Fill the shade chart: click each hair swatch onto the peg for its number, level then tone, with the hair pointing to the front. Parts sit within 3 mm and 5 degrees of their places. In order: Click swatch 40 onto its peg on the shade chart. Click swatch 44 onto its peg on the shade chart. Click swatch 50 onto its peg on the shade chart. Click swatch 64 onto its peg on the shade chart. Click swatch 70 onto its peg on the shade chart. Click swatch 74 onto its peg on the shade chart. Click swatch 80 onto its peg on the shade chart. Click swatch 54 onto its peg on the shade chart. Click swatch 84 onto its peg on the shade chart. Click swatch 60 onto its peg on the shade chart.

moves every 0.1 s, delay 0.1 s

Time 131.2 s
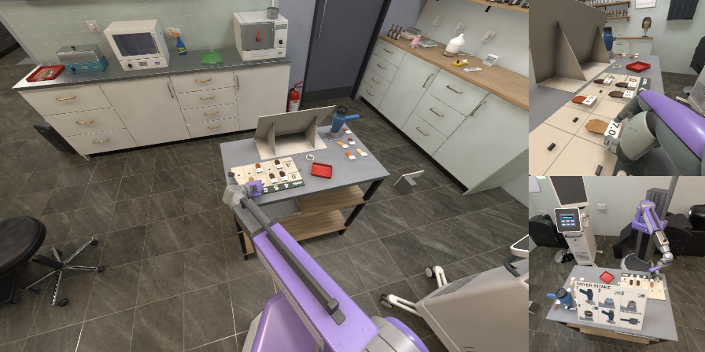C550 R487697401483578560596499528007t516528621i515568623m507532570r492529565l483531557e483654339 E520550

Rt506537481
hold
hold
R501499499500500500500
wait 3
R501499499
hold
hold
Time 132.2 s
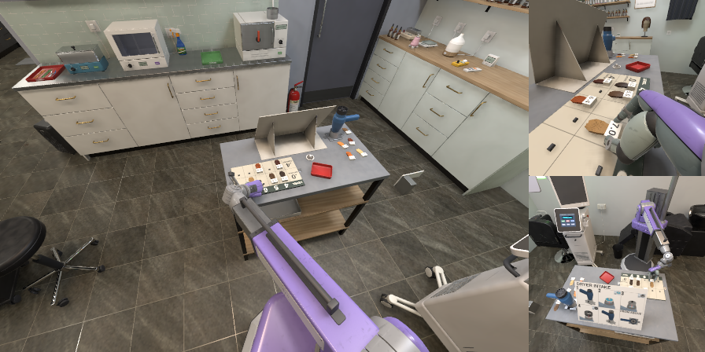C550 R487698401483578560596499528007t517528621i515568623m507532570r492529565l483531557e483654340 E520550

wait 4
Rt506537480i508457481
Rt505531486i506465487
Rt502513496i502486497r500500499l500500501
Rt499500500i500501500r500499500l500500499
Rr499500500l501500500
Rt500500499i500501500r500501500l501500500
Rt500500499r500501500l500500501
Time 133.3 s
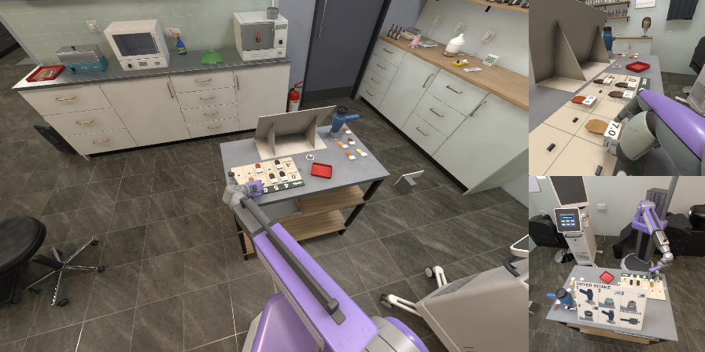C550 R487698401483578560596499528011t517526622i515570623m507532570r492528565l483531556e483654340 E520550

Rt500498500i500502500
Rt500497500i500504500
Rt501497500r500500499
Rt500497500i500501500m500500504r500500503l500500504
Rt499499500i500499500m500501507l500500505
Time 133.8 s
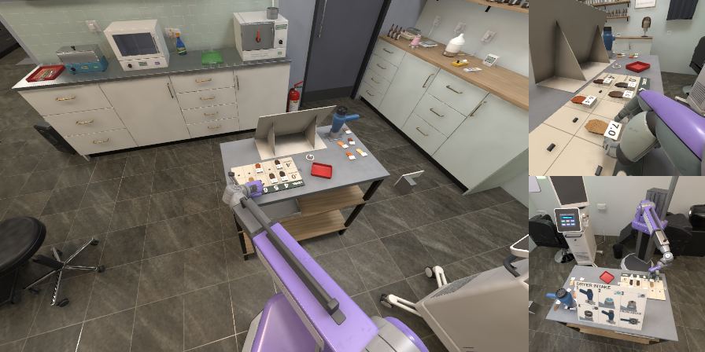C550 R487698401483578560596499528016t517523621i515574623m507532570r492529565l483531557e483654340 E520550

Rm500500509r500499506l500501509
Rt499501501m500503510r500500506l500500505
Rr500500505
R501494500m500502505l500500505
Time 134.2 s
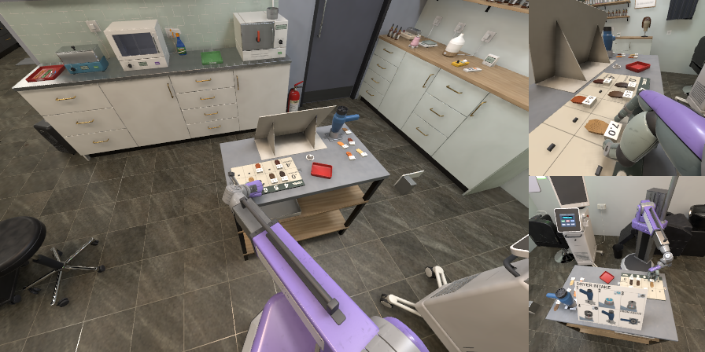C550 R487698401483578560596499528017t516522621i515573623m507533579r492529572l482531564e483654340 E520550

R502482500501500500500m500501503r499502504l500502506
R511473503t499500500m499501503r499501502l500501502
R528472509r499501502l500501502
R543478514500501500500t500497500i500503500m500501502r500501501l500501502
